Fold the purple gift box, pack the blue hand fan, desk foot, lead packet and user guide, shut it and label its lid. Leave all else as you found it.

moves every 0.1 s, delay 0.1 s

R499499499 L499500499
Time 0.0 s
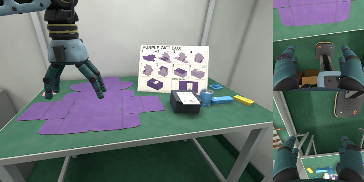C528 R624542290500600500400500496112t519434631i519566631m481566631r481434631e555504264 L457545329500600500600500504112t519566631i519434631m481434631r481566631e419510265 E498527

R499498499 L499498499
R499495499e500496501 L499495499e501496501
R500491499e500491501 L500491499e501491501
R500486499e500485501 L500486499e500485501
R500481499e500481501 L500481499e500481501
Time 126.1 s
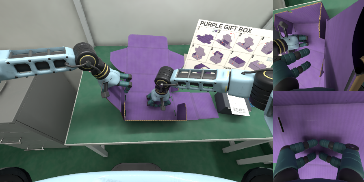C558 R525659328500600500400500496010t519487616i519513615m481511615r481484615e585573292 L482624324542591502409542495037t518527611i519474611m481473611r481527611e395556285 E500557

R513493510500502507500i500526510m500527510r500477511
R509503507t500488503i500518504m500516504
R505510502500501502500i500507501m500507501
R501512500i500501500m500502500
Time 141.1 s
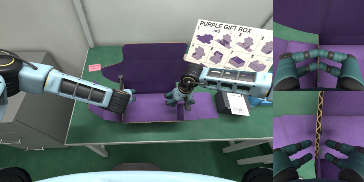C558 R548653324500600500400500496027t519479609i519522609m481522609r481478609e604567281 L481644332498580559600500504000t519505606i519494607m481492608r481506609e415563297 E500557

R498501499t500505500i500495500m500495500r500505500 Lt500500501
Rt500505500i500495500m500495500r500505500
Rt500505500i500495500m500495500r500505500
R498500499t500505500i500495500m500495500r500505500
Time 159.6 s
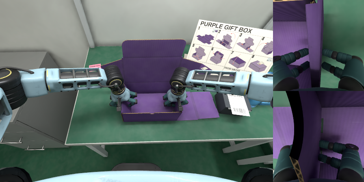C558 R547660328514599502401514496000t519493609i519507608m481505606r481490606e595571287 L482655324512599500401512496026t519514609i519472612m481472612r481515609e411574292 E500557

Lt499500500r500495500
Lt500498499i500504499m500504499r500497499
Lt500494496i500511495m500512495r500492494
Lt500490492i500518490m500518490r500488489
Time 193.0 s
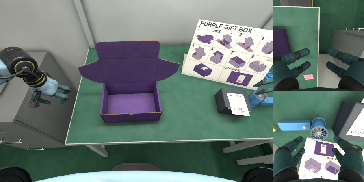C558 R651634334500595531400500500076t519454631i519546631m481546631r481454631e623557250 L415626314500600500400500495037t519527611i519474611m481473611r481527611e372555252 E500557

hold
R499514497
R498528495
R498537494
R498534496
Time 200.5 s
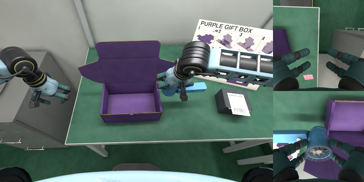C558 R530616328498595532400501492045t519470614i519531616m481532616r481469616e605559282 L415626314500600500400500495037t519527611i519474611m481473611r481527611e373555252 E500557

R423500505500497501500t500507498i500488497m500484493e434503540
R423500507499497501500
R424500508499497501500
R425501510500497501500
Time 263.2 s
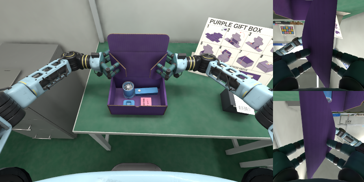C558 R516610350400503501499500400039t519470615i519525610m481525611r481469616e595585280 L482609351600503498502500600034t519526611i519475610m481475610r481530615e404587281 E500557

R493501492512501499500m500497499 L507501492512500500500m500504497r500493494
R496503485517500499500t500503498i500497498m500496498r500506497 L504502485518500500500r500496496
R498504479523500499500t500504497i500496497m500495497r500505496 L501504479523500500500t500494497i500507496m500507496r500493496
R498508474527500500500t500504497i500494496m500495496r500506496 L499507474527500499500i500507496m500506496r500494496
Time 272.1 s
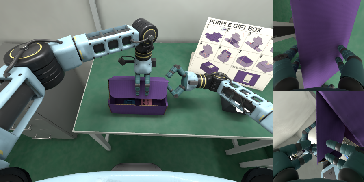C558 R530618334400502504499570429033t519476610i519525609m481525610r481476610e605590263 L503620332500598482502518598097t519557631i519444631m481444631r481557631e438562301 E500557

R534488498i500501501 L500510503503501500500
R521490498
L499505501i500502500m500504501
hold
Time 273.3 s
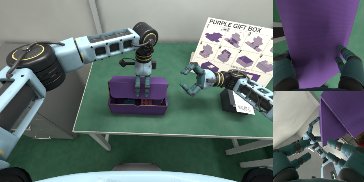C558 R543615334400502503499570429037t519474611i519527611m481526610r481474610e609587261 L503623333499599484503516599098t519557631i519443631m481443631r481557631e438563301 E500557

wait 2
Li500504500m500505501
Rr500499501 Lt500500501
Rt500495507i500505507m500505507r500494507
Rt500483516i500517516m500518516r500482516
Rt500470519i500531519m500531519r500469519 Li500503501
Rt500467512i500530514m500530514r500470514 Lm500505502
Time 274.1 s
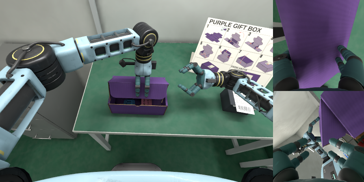C558 R543615334400502504499570429058t519462623i519536622m481536621r481464621e609587261 L503623333499599484503516599097t519557631i519444631m481444630r481557631e438563301 E500557

Rt500478505i500524506m500524506r500476506
Ri500513501
Rt500497500
Li500503501
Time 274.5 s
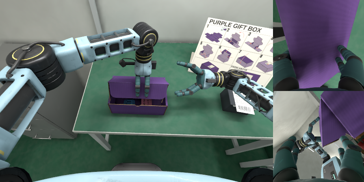C558 R543615334400502504499570429112t519435631i519564631m481564631r481436631e609587261 L503623333499599484503516599097t519557631i519443631m481444631r481557631e438563301 E500557

R500499498498501501500t500506500i500494500m500494500r500506500 L499502500501500500500
R508497490483502506500t500512500i500488500m500488500r500512500e507494493 L499505501503500500500m500504501
R517495480466503511500t500512500i500489500m500488500r500511500 L499509500506500499500
R524494473452503516500t500511500i500489500m500489500r500511500 L499512497510500499500t500500499
R527495471447503519500t500511500i500489500m500489500r500511500 L499512494512500499500i500504501m500505501
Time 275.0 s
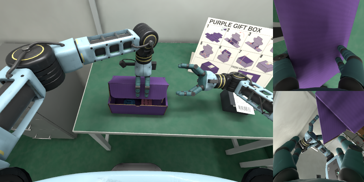C558 R545614331400498506494558419096t519445631i519556632m481556631r481444632e612585258 L503624333499599487503513599097t519557631i519443631m481443631r481557631e438563301 E500557

R527496472446502520500t500511500i500489500m500489500r500511500 L499511492511500500500
R527497474447501521500t500511500i500490500m500489500r500510500 L499508492508500499500r500499500
R526497474447500522500t500511500i500490500m500489500r500510500 L499507492506500499500t500499501m500505501
R525498475448499523500t500511500i500489500m500489500r500511500 L499506492505500499500
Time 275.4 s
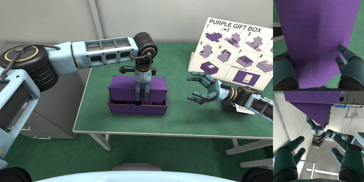C558 R555612322403482515485498401070t519458631i519544632m481544631r481456632e617580250 L503628331500600500503500600098t519557630i519444631m481443631r481558631e433564301 E500557

R525499476448499524500t500512500i500489500m500489500r500511500 L499507491
R525500477449498525500t500512500i500489500m500488500r500511500 L499507489500501500500t500497501r500497501
R525501478449498526500t500508500i500488500m500488500r500512500 L499508489497501501500r500495501
R525502479450498527500t500506499i500489499m500494499r500511499 L499508489495500501500t500494502
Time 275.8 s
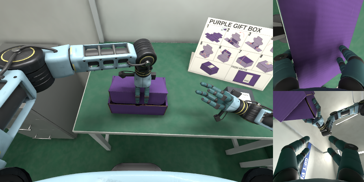C558 R564611315409471530494438422044t519472632i519532632m481531632r481468632e621575243 L503629329500600505503495600100t519561630i519444631m481444631r481561630e431564301 E500557

R525503480451498529500i500493499m500494499r500506499 L499508490494500500500r500492502
R525503481452498530500t500503499r500503499 L499508492494500500500t500490502i500508501m500508501r500486503
R524504482453499532500t500507498i500490497m500489497r500510497 L498508494t500485503i500514502m500515502r500480504
R524505483454499533500t500502500i500495499m500496499r500504499 L498505495t500483503i500518501m500518501r500476504
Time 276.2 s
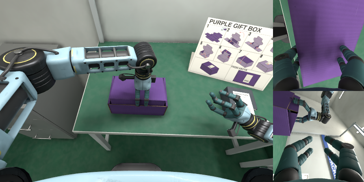C558 R573612309419465548521407469029t519478631i519523631m481523631r481477631e623569239 L503632326500600501503499600099t519561630i519446632m481446632r481561630e431565300 E500557

R524507485455500535500t500507498i500487496m500488496r500513496 L498495494498500500500t500485503i500514501m500514501r500479504
R524507486456501536500t500497501i500503501m500503501r500497501 L498484495498500500500t500487503i500509501m500510501r500483504
R524508487457502537500i500505502m500504502 L499474499498500500500t500492502i500503500m500504500r500488502
R523508488458503539500 L499471506t500498501i500499500m500499500r500495501
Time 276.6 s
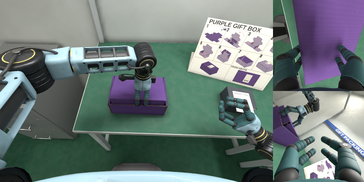C558 R581614305431466564553416512014t519484629i519514629m481515629r481485629e624563237 L503631326500600502503498600088t519556631i519452633m481452633r481557631e431565301 E500557

R523510488459504540500t500498501 L499477515t500499499i500499499m500499499r500498499
R524510489461506542500 L500489521t500506498i500490498m500488498r500508498
R524512490463508543500m500501500r500499501 L499507519t500505499i500490499m500488498
R524512492465510544500 L499521514i500492499m500490498r500507499
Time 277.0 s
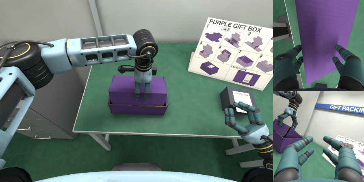C558 R591618301449477583585469543025t519479631i519520631m481520631r481480630e625557236 L503622329500600500503500600087t519552632i519449632m481449632r481549632e432561301 E500557

R524513494466512544500 L499528507i500497500m500495499
R523514495468514545500 L499527503i500501500m500499500
R523515496470517545500 L499522500i500504501m500502501
R524516496472519546500 L499517500i500506501m500504501
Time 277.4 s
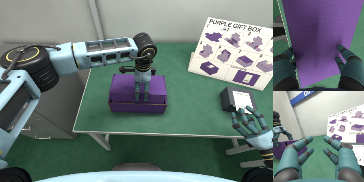C558 R598622299467490594591524535026t519479631i519521631m481521631r481479631e625552236 L503628333500600499503501600103t519556631i519437630m481437629r481556631e434565301 E500557

R524517498474522546500 L499514499i500507502m500506502
R524518500476524546500 L499511500i500508502m500507502
R524519502478527546500 Li500509502m500508502r500498501
R524520502480529545500e499486496 L499504500i500509502m500508502r500497501
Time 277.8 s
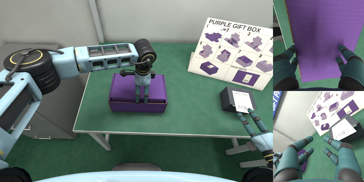C558 R608629299491513599562578495026t519479631i519521631m481521631r481479631e625547237 L503633334500600502503498600104t519559630i519439630m481438630r481559630e434566302 E500557

R524521503482532545500e499488495 L499498500t500496501i500509502m500508502
R523520504484532541500e499489496 L499491500i500510502m500509502r500495502
R516514503489523529500e499492499 L499478500t500495502i500510502m500509502
R507507501494513515500 L499468499t499495501i500510501m500509501r500495501
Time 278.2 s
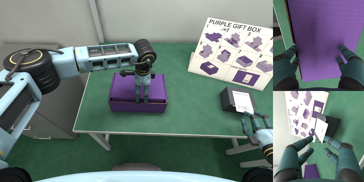C558 R617637300513536593508593463026t519479631i519521631m481521631r481479631e624543236 L503633333500600502503498600101t519558631i519441631m481441631r481559630e434566301 E500557

L499472498t500499500i500507501m500504500r500499500
R499499498 L499482498t500501500i500504501m500499500r500501500
Li500502501m500496500
L499498499t500502500i500497500
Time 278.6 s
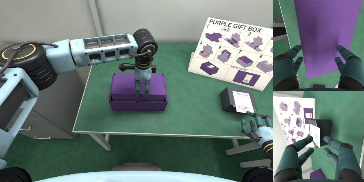C558 R620639299518543589491590458026t519479631i519521631m481521631r481479631e624542235 L503624333500600500503500600089t519555632i519449632m481448632r481555632e433562301 E500557

Li500494499m500497499r500501499
hold
Li500496499
hold
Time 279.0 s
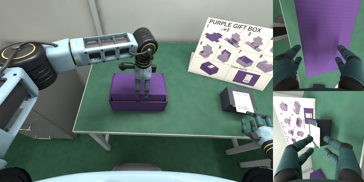C558 R620639300518543589492590458026t519479631i519521631m481521631r481479631e624542235 L503624333500600500503500600095t519557632i519446632m481444631r481556631e433562301 E500557

R500499498 L497499499
hold
hold
R499499499
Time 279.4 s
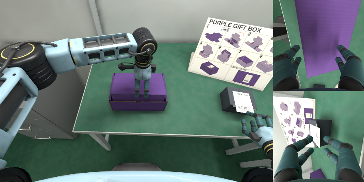C558 R620639299518543589492590458026t519479631i519521631m481521631r481479631e624542235 L502624333500600500503500600096t519557632i519444631m481443631r481557631e433562301 E500557

L499500498
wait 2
L499495505500499500500
L499491511500498500500
L500493515
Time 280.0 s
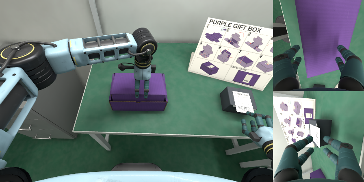C558 R620639299518543589492590458026t519479631i519521631m481521631r481479631e624542235 L502624333500600500503500600097t519557632i519444631m481443631r481557631e433562301 E500557

L500501514
L500512510
L499520505
L499524501
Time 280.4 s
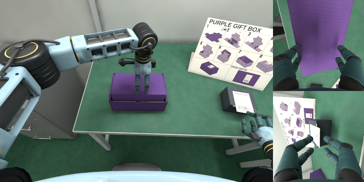C558 R620639299518543589492590458026t519479631i519521631m481521631r481479631e624542235 L503623337500600500501500600097t519557632i519444631m481443631r481557631e436562301 E500557

L499525499
L499522499
L499517499
L498511499
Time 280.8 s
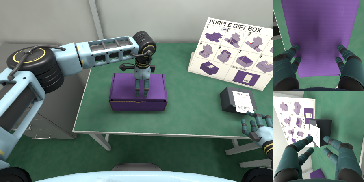C558 R620639299518543589492590458026t519479631i519521631m481521631r481479631e624542235 L503632338500600499501501600098t519557632i519443631m481443631r481557631e437565301 E500557

L498506499m500501501
hold
hold
L499496500t500499499
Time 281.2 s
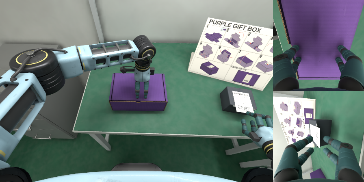C558 R620639300518542589492591458026t519479631i519521631m481521631r481479631e624542236 L503634339500600500501500600098t518557631i519443631m481443631r481557631e437566301 E500557

L499488500
L499475500
L499466498
L499472497
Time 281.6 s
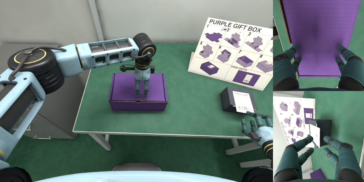C558 R620639299518543589492590458026t519479631i519521631m481521631r481479631e624542235 L503631339500600500501500600097t518556631i519443631m481444632r481557631e437565301 E500557

L499484498
hold
hold
hold
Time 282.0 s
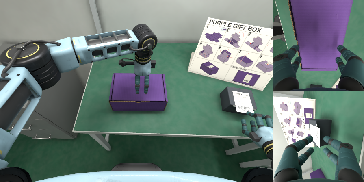C558 R620639299518543589492590458026t519479631i519521631m481521631r481479631e624542235 L503624338500600500501500600097t518556630i519443631m481444632r481557631e436562301 E500557

L499499499
R500503502t500505500i500495500m500495500r500506500 L498498501503507497500t500487499i500512500m500511500r500487500
R501510509 L495496505507520492500t500486497
R503513515t500505500i500495500r500506500 L493494510511533488500t500486492i500512497m500510499r500487496
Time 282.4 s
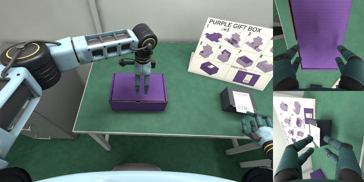C558 R620639299518543589492590458024t519480631i519520631m481520631r481480631e624542235 L503624339500600500502500600092t518553630i519445631m481446632r481555631e435562301 E500557

R503511519500501500500t500505500i500495500m500495500r500506500 L492493512513541486500t500492491i500511489m500510491r500489489
R503507519t500505500i500495500m500495500r500506500 L492493513514543487500t500496493i500507492m500508490r500494491
R503504518t500505500i500495500r500506500 L492493512514544487500i500505492m500506491r500496493
R503501514t500505500i500495500m500495500r500506500 L492494512515544488500t500498499i500503501m500503501r500497501
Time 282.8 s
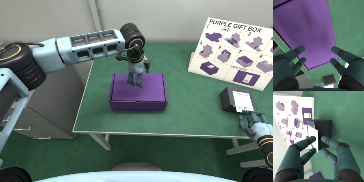C558 R621643305518543589491591458011t519487631i519514631m481514631r481487631e625548235 L501622343517598510542484589062t518538621i519460624m481459626r481539623e425562300 E500557

Rt500505500i500495500m500495500r500506500 L492493513515544488500t500500499i500501497m500501497r500500498
Rt500505500i500495500m500495500r500505500 L491493514515544488500i500500498
Rt500503500i500495500m500495500r500500499 L491493514514544488500t500501500
Rt500500499i500499500m500495500 L491494515514543487500r500500499
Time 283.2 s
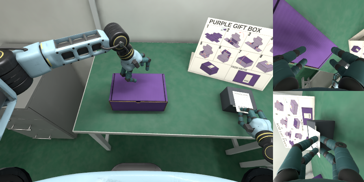C558 R622644309518543589491590458000t519492632i519509631m481509631r481493632e625549236 L499620347536592512576463554059t519537620i519463621m481462622r481538621e416565297 E500557

Rt500505497i500493496m500494497r500508496 L492494515514543485500
Rt500509496i500488494m500490495r500515494 L493495513512535487500
Rt500512495i500484492m500486492r500519491 L496497507508522491500
R499498499 L498498502504510496500
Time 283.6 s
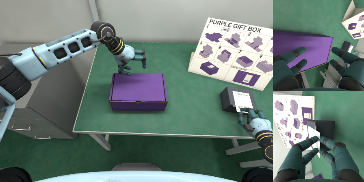C558 R622644309519543589491590458000t519493631i519507631m481507631r481493631e625549236 L497618352554584504584446507060t519538620i519462620m481462620r481538620e414569295 E500557

R499494499i500484492m500486492r500516492
R499488499
R499481499
R498475499
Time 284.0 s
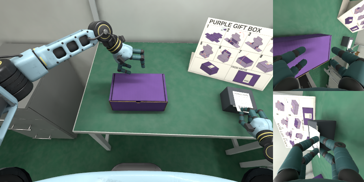C558 R622642309519542589491591458000t519494630i519506631m481506630r481494631e625548235 L497617353557582501582443498060t519538620i519462620m481462620r481538620e414570295 E500557

R498468498
R498465498
R499465499
R500472499
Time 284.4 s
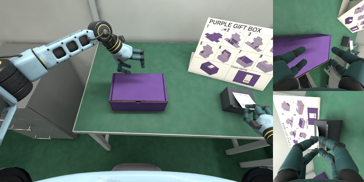C558 R622633309519543588491590458000t519494631i519506630m481506630r481495630e624538235 L497617353557582502582443498060t519538620i519462620m481462620r481538620e414570295 E500557

R500483500
R499492499 L499500499
hold
R499499499
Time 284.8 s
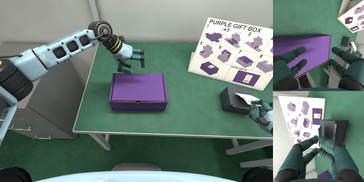C558 R622626309519543588491590458000t519494631i519506630m481506630r481495630e622531234 L497617353557582501582443498060t519538620i519462620m481462620r481538620e414570295 E500557

hold
hold
hold
R475496508506499500500 L500499497
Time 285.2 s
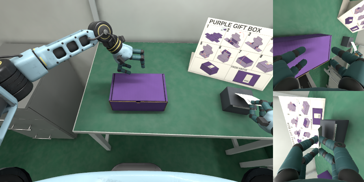C558 R622626309518543589491590458000t519494631i519506630m481506630r481495630e622531234 L497618353557582501582443498060t519538620i519462620m481462620r481538620e414570295 E500557

R450493517511498500500 L501499496
R430492523514497500500
R424492524513497500500
R423493524511496500500 L500500499
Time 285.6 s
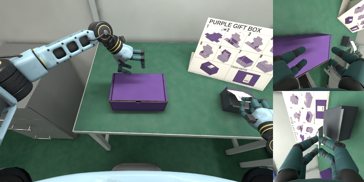C558 R610625314517534592492594467000t519494631i519506630m481506630r481495630e624538235 L497617352557582502582443498060t519538620i519462620m481462620r481538620e414570295 E500557

R422493523509496499500 L500500499500501500500
R422492521507496499500
R422492519506496499500
R421491518504496500500
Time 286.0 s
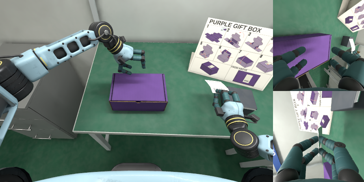C558 R584622322514524596494597477000t519494631i519506630m481506630r481495630e625559237 L498618352557582501582443498060t519538620i519462620m481462620r481538620e414570295 E500557

R421490517502496500500
R420489515499496499500
R420488513497495499500
R419488510495495499500e452559531
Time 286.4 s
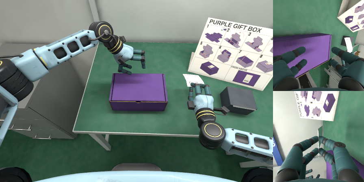C558 R558619328511521597495598479000t519494631i519506630m481506630r481495630e617583243 L498618352557582501582443497060t519538620i519462620m481462620r481538620e414570295 E500557

R419489509493495500500e446552535
R419490507490495500500e438545538
R419491506488495499500e433537537
R423495503487495499500e432528534
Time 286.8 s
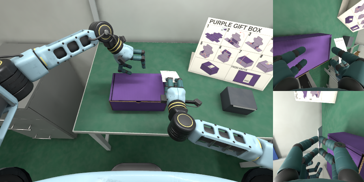C558 R531616332507528596497596472000t519494631i519506630m481506630r481495630e600602254 L498617352557582501582443497060t519538620i519462620m481462620r481538620e414570295 E500557

R430500502487495500500e436520529
R450510500490496500500
R472518499
R490521495495498500500
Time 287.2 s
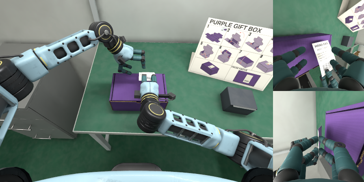C558 R510615333503540591499591460000t519494631i519506630m481506630r481495630e578611264 L498618352557582501582443497060t519538620i519462620m481462620r481538620e415570295 E500557

R498519492495499501500 L504500497
R500516490494500501500 L517505492
R500515490494500501500 L532511487
R500516491492500500500 L542519483
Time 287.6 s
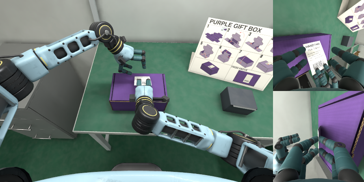C558 R505623331501547588500588453000t519494631i519506630m481506630r481495630e576612262 L499618351557582501582443497060t519538620i519462620m481462620r481538620e415570295 E500557

R501517492490500500500e495507488 L542525483
R501517494489500500500e492508486 L529526486
R500516494489500500500e491508486 L515524490
R500511496492500500500e494505492 L503520494
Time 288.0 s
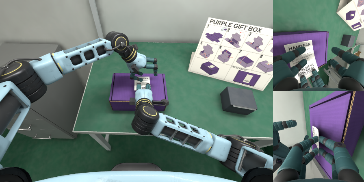C558 R504628328501556583499583444000t519494631i519506630m481506630r481495630e574614259 L512625347557582501582443497060t519538620i519462620m481462620r481538620e423573296 E500557

Rt500510495r500515493 L500516497
L499510499
hold
hold
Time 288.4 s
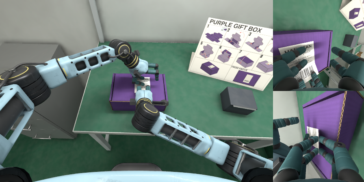C558 R505632328501562579499579438000t519494631i519506631m481506630r481495631e573615256 L513631346557582501582443497059t519538620i519463620m481464619r481538620e424576296 E500557

Li500498501m500497501
Li500497501m500496501
hold
Rt500496499i500506502m500506502r500497500 Li500496501m500495501
Lm500495502
Ri500507502m500507502 Li500495502m500494502
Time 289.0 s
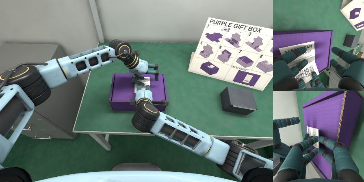C558 R505632328501562579499579438000t519494630i519506631m481507630r481494631e573615257 L513631346557582501582443498058t519538620i519464619m481465619r481538620e424576296 E500557

Rt500495500i500506502m500504501r500497500
Rt500494501i500503501m500499500r500497500 Lm500495501
Rt500493501i500499500m500497499r500497500 Li500495501m500495501
Rt500492501i500496498r500496500
